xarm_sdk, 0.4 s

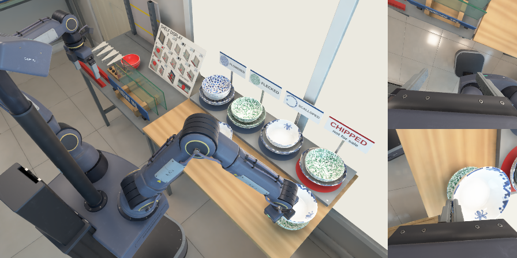R 298 -615 138, 20 -7 -98, 92 -33 21, 4. L 330 306 383, 0 0 -100, 0 -100 0, 110. Base. Camera -150 -604 1084, 50 38 -78, 56 -83 -5
right.set_servo_cartesian([298.1, -615.1, 138.3, 167.9, 0.0, 70.1])
right.set_gripper_position(30)
left.set_servo_cartesian([329.6, 306.5, 383.1, -180.0, 0.1, 0.0])
left.set_gripper_position(850)
base.move(0.0, 0.0, 0.0)

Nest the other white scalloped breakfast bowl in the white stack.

right.set_servo_cartesian([358.9, -583.0, 163.9, 166.5, 0.0, 70.1])
right.set_gripper_position(0)
left.set_servo_cartesian([329.5, 306.9, 383.0, -180.0, 0.1, 0.0])
base.move(0.0, 0.1, 0.0)
